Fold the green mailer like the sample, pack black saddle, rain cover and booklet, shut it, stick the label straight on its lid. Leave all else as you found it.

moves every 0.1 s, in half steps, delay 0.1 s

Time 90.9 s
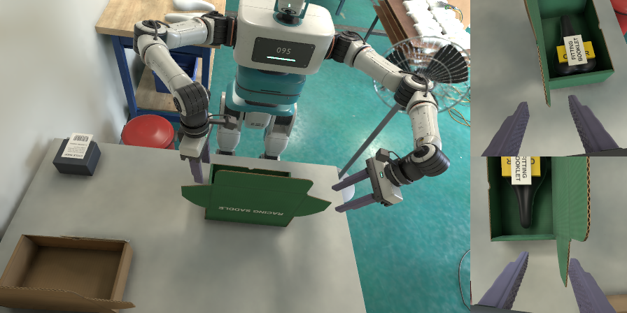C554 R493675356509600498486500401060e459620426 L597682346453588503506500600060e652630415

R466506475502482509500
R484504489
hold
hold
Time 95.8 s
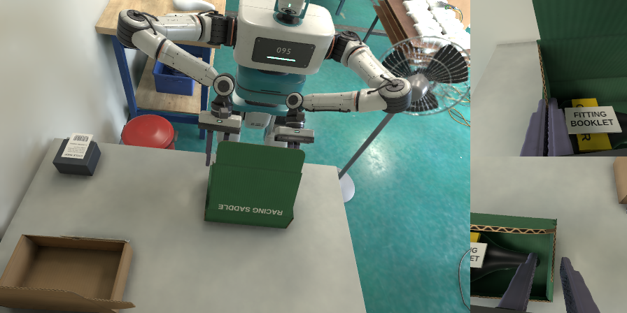C554 R505693380497586449400501507045e439617446 L574704375500555416400496498002e635631409

R449448471510434531515
R451454461512424533500
R461452459511420535505
R480448459510418539500
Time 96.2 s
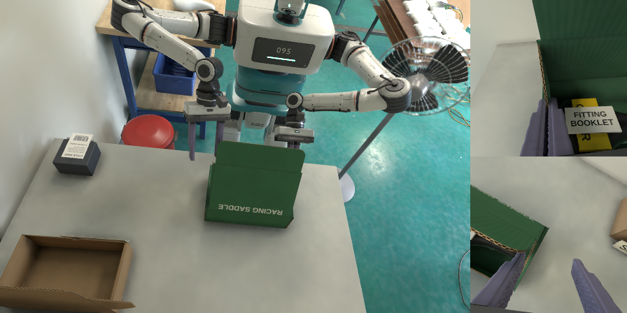C554 R495680374502590456411481458074e435617452 L574704375500555416400496498002e635631409

R495448456512416541504e535468466
R507448455512414539500e548464457
R515448456511414537500e555470452
R538460465508432530500e561474451
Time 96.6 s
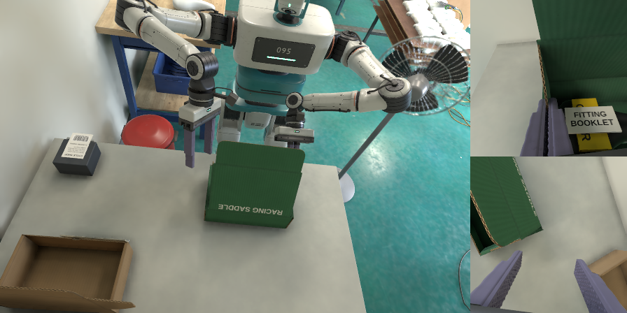C554 R495668365501594466463468413078e445610443 L574704375500555416400496498002e635631409

R566474475506454522500e567474450
R582488488502476513500
R586498499501492504500
R574510517502498500500
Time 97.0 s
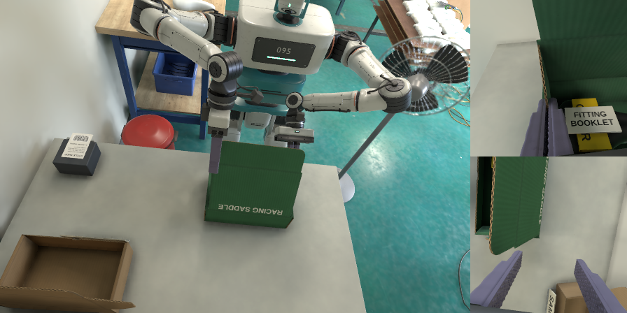C554 R509663361498595469495469405078e459605433 L574704375500555416400496498002e635631409

R560518535506500499500
R547532540511500498500
R539546539513500498500
R527562530515500499503
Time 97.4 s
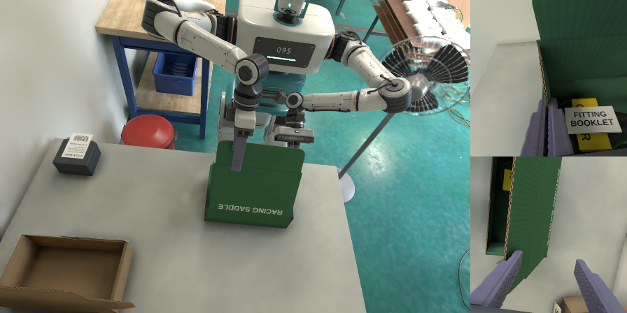C554 R522668367498597475495475403078e464605430 L574705375500555416400496498002e635631409

R514574519517500497490e510526480
R505582505523502497500e515534475
R502582490525502497460
R500570482516502499462
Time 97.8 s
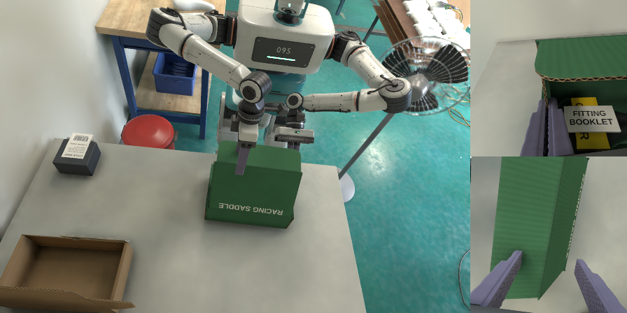C554 R524682372499600492495492400063e468612424 L574705375500556417400496497002e636631409

R498554479
R497536485
hold
hold
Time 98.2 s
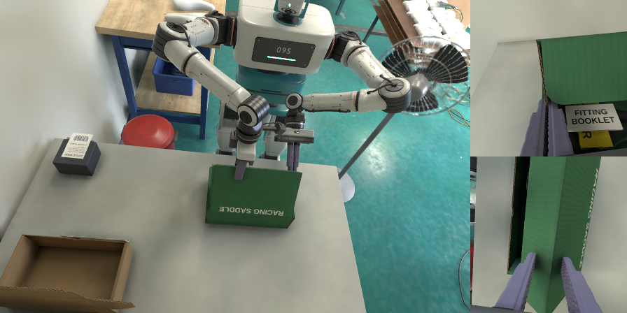C554 R525689370500600497495497400038e470615422 L574705375500555417400497497002e635631409

R499516494502498500490
R502512498504496499490 L496496499502502502522
R504510499502496498490
hold
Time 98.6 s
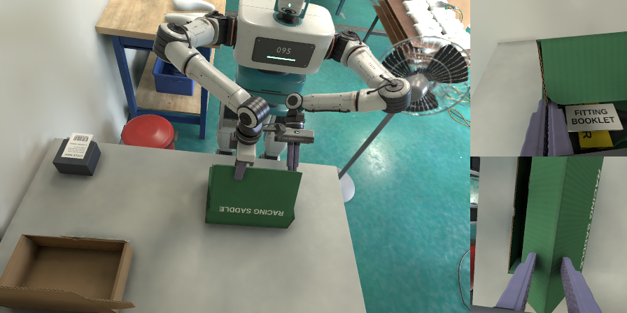C554 R525689370500600500497500400037e470616421 L574705375500555417400497497002e635631409

hold
L496496499
R502510500500500498504
L496492499502500500500
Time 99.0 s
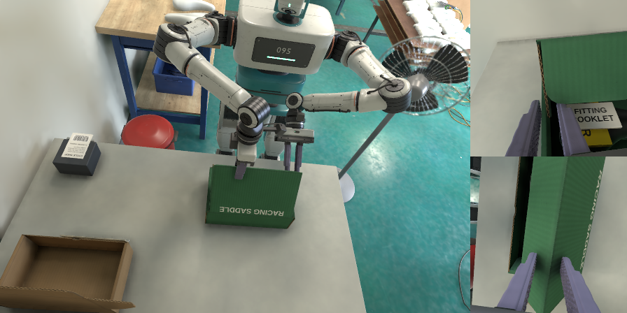C554 R525689370499600500497500400036e471616421 L574705376500556417400496498023e636631409

L500482512514500501500
L500470529526502501500
L501462535531502500500
L507464534529502500503e538456522
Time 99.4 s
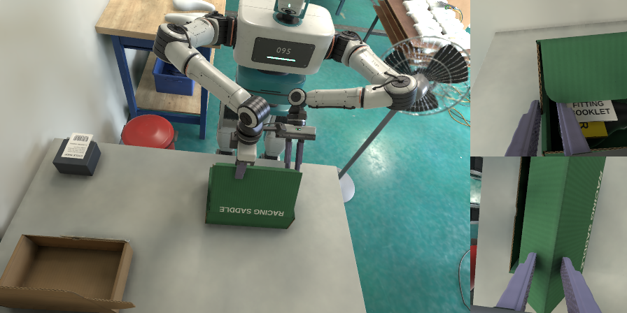C554 R525688370500600500497500400037e471615421 L574702380500568426400497498024e641625411

R499522496 L537474520518502502503e563472531
R496526497496498501500 L568486506506498501500e582488537
R496534511483498503500 L567492503501492496503e552490527
R495536524469500502509 L542488506502488492500e510484510
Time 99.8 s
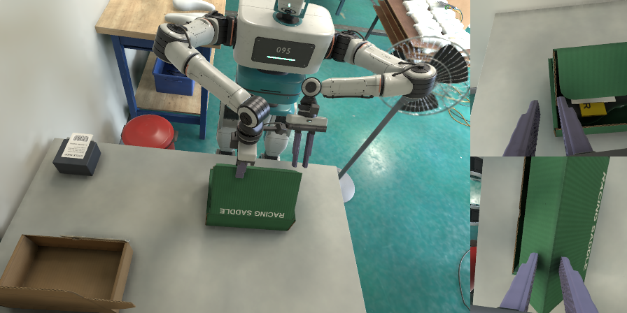C554 R526690371500600498498498400032e468615423 L584697384501576435400498497027e654620418

R494542529463500501500 L517490506501490494500
R494544529463500501500 L504496501
R497546526463502501500
R497542524465502501500
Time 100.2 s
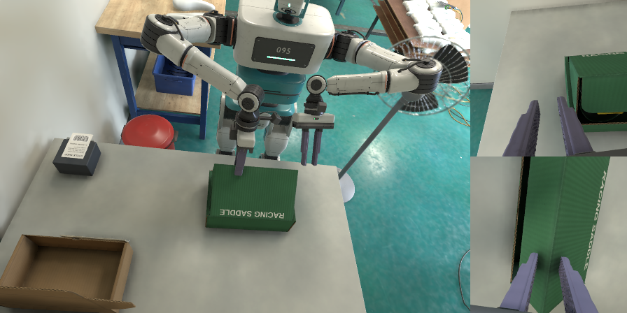C554 R526698378499595469498469405032e460613428 L588695385506576435400501492027e653619418

R499526514480500500500 L500502500
hold
hold
hold
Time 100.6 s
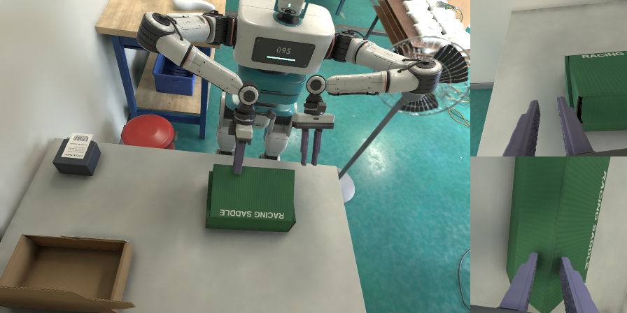C554 R525703380499591458498458409033e459614428 L588696385507576435400501492027e653619418

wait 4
L501500496
hold
hold
L498502500
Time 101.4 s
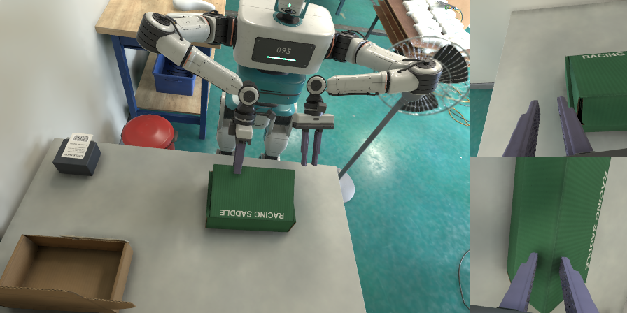C554 R525703380499591458498458409033e459614428 L588696385507576435400501492027e653619418

hold
L496504501500502500496
L474520509500510500500
L445538519500520500490
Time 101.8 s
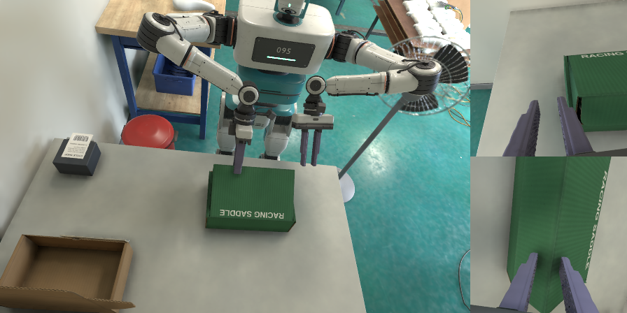C554 R525703380499591458498458409033e459614428 L585697386504576435400501495027e651620417

L429552530496534501500
L423562535493544503489e460540476
L425568540491546504500e464548476
L432564535491542504500e465550481
